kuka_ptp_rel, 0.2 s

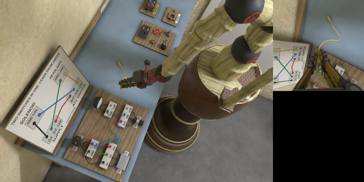R joints -41 7 48 108 -128 24 55, 489 286 1053, 58 9 -81, -75 -34 -57, 9. Torso joints 418. Base. Camera 368 780 2127, 3 -41 -91, -90 -40 15

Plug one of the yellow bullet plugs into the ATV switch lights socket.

PTP_REL {A1 -4.81, A2 1.97, A3 -0.11, A4 1.85, A5 -2.80, A6 6.67, A7 -11.75}
GRIP(0.0)
